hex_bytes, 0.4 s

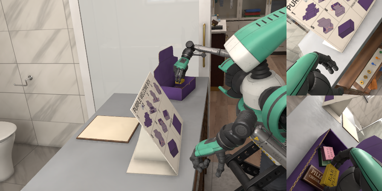R 193 567 1623, -21 98 5, -52 -7 -85, 50, tips 15 11 125, 23 76 126, 7 76 125, -10 42 56, -22 42 51. L 165 545 690, 1 100 -1, 79 -2 -61, 40, tips 15 -19 125, 24 -74 125, 7 -74 125, -10 -40 66, -21 -39 59. Base. Camera 645, -3 38 93, 100 8 0

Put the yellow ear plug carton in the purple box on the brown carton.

84F7E3978800800800A3480080080080080080080080080080080080080080080080080080080080080095E800800800800800800800800800800800800800800800800800800
